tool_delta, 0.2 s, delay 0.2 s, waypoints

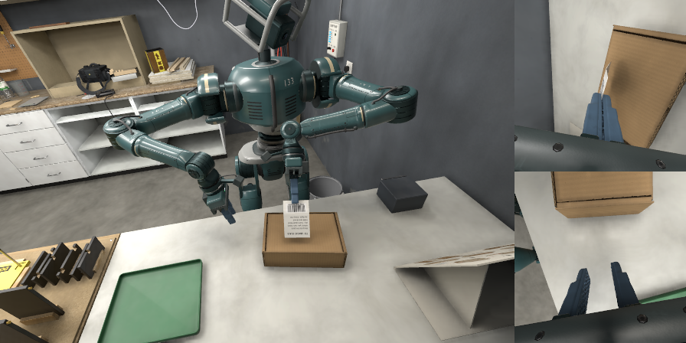R -140 568 517, 25 97 -3, 8 -5 -100, 30. L 64 511 512, -4 74 -67, 6 67 74, 0. Base. Camera 711, -6 61 79, 100 10 0

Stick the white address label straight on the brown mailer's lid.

R527523510504487492500 L500525522500500500499 B499500500
